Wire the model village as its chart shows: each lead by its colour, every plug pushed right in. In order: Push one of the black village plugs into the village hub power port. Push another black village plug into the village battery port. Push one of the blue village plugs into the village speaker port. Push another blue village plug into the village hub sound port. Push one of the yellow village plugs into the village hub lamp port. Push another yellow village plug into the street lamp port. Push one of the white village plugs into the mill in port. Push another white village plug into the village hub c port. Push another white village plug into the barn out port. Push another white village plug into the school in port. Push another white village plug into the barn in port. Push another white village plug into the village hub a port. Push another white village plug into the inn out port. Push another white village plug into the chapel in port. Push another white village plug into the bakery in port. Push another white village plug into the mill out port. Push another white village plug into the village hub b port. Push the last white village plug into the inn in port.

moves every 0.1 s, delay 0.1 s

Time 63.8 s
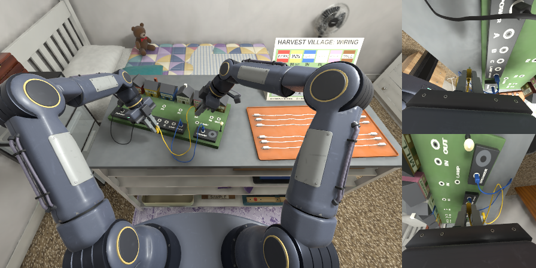C555 R494641380448586502496500400011e564561318 L453653366543586473552501585011e414565315 E500554

R501534516 L525502529
R500538507 L524503527
R500537504 L522505526
R500529502 L515507519
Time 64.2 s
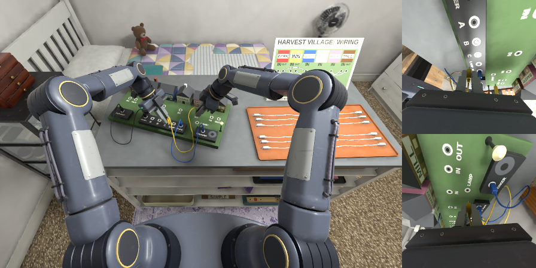C555 R494654386448586502496500400011e562570326 L463654378544586472554500584011e421573324 E500554

R500520501 L508508512
R500509501 L503506505
hold
hold
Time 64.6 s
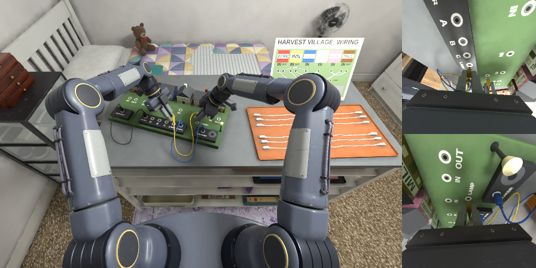C555 R494660387448586502496500400011e562575328 L466656381544586472553500584011e425578328 E500554

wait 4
R500501501
hold
hold
hold
R500503501 L501504501
R501505501 L502506501
R501507501 L502507501
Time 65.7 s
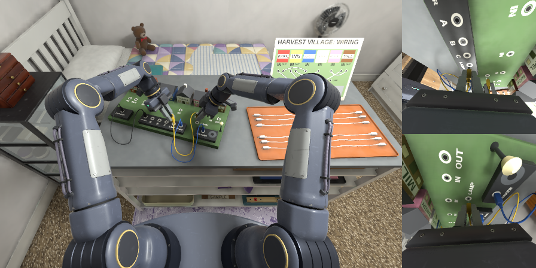C555 R494660387448586502496500400011e562575328 L466656381544586473553500585011e425578328 E500554

R501507501 L501507502
R500509501 L500509501
R500510501 L500510501
R500512501 L501513501
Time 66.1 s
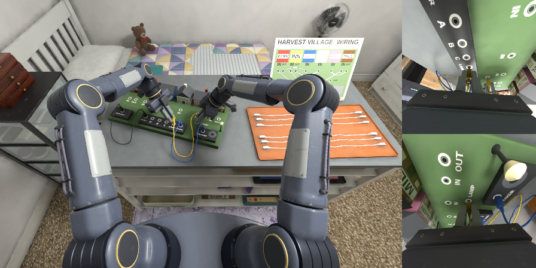C555 R495662387448585502496500400011e562576329 L467658381544586472554500584011e425579329 E500554

R500513501 L501514501
R500513501 L501513501
hold
hold
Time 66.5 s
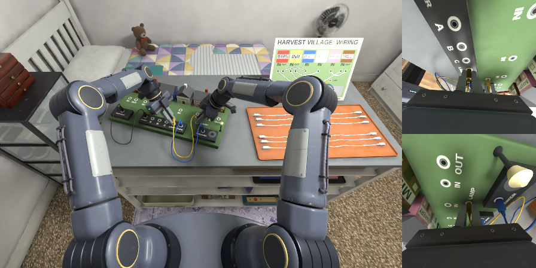C555 R495664387448585502496500400011e562577330 L467660382544585473553499585011e425580330 E500554

hold
R500504501 L501505501
R500501501 L501501501
hold
hold
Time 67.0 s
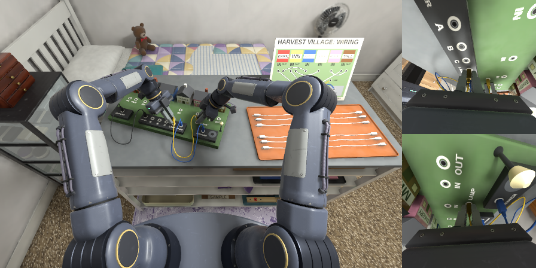C555 R495664387448585502496500400011e562577329 L467660381544585472553500585011e425580329 E500554

hold
R500501501500500500510 L501501501500500500510
R500501501500500500507 L501501501500500500507
hold
hold
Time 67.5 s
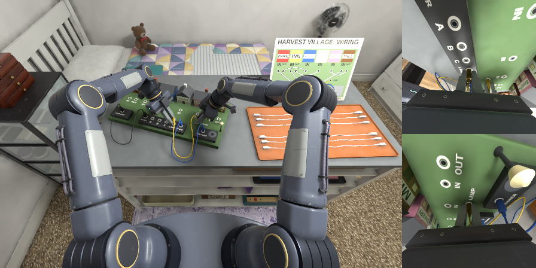C555 R495664387448586502496500400011e562577329 L467660381544586473553500585014e425579329 E500554

hold
hold
R503498501 L497497503
R507491501 L493490505
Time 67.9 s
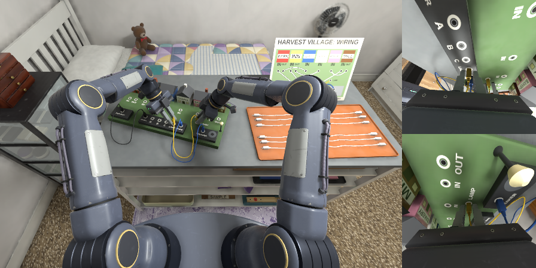C555 R494664387448586502496500400018e562577329 L467660381544586473553500585018e425579329 E500554

R510483501 L490480508
R512478500 L489472509500500501500
R512471500499500497500 L489464508502500504500
R511464500499500494500 L490456507504500507500
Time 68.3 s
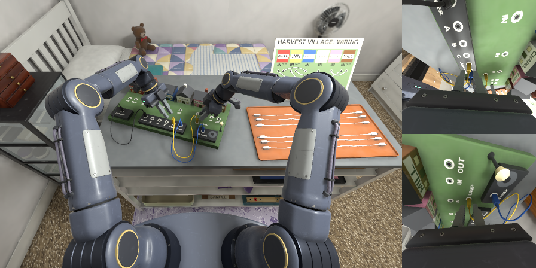C555 R499656386449586502496500400018e564573327 L463650384543586473553500585018e425578328 E500554

R511459500500500491500 L491456502505499509500
R514458498500500490500 L490462496505497511500
R521464493499500488500 L488475489505493512500
R530476487499499486500 L488487487504490512500
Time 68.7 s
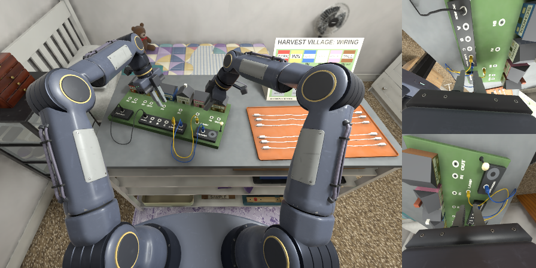C555 R504639385460591502496500400018e562563320 L459633383531593481551501586018e427566322 E500554

R538486483499499485500 L489494486503488513500
R543493479499499485500 L489498483503487514500
R545496478500499485500 L488500481504487513500
R545497477500499485500 L487500480504488513500
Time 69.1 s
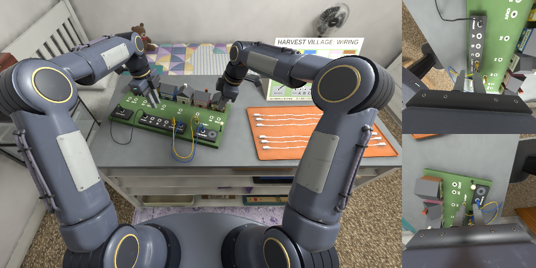C555 R520633377479598501497500400018e562554312 L454630377516598490535504594018e427555311 E500554

R544497478499499486500 L487500480503488513500
R544497478499499486500 L488500480503487513500
R545497477499499485500 L487501480504487513500
R543496478499499485500 L487500480504488513500
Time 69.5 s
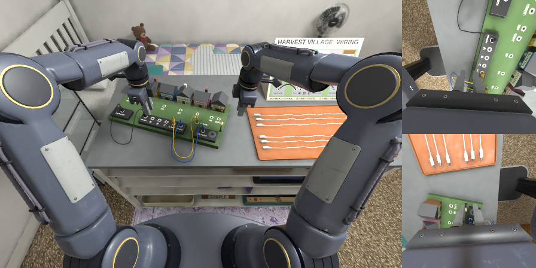C555 R538631368499600501498501400018e566546302 L448629368499600497516503599018e429546301 E500554

R538497481499499487500 L488500482503489512500
R530498485500500490500 L491500486502491509500
R520499491500500493500 L494501491501494506500
R509500497
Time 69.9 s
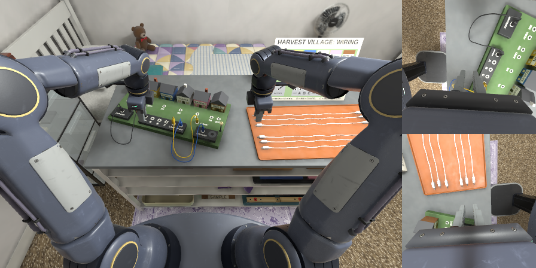C555 R552629360516599501499501400018e568542294 L444629361484599501502500600018e431541294 E500554

hold
L500501502
hold
B500498500
B500493500
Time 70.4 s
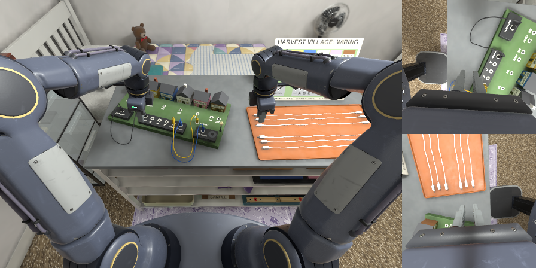C555 R554629359518598500499500400018e568542293 L443629360483599500501500600018e431541293 E500554

B499484500
B498474500
B498466501
B498458501
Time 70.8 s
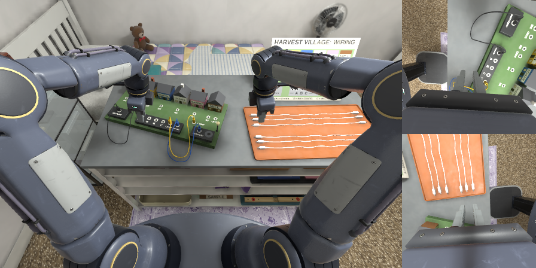C555 R554629359518598500499500400018e568542293 L444629360483599500501500600018e432541293 E500554

B498451501
B497444500
B497439500
B497433501
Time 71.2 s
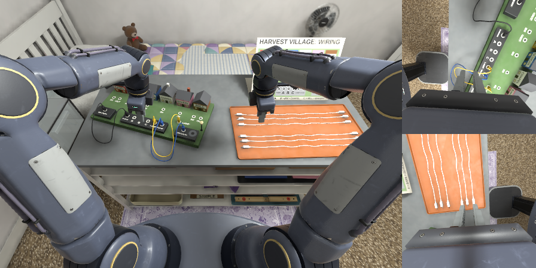C555 R554629359518598500499500400018e568542293 L443629360483599500501500600018e431541293 E500554

B497430501
B496427501
B496427501
B497426501
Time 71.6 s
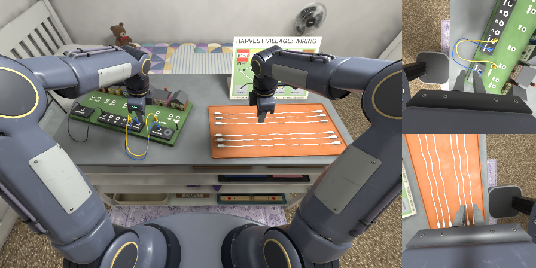C555 R554629359518598500499500400018e568542293 L443629360483599500501500600018e431541293 E500554

B497425501
B496427501
B496429501
B497435500
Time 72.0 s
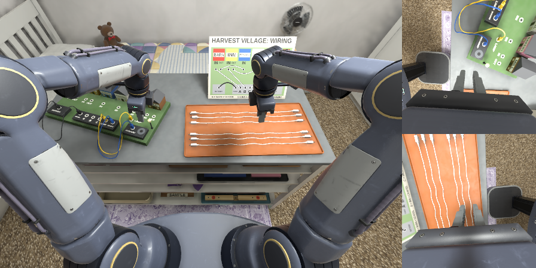C555 R554629359518598500499500400018e568542293 L444629360483599500501500600018e431541293 E500554

B497439500
B497444500
B498453501
B498459501
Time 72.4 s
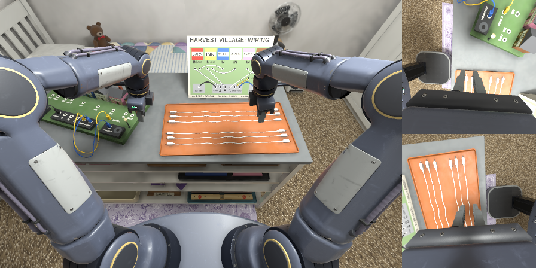C555 R553629359517598500499500400018e567542293 L443629360483599500501500600018e430541294 E500554

B498467500
R499501501 B498475500
B499484500
hold
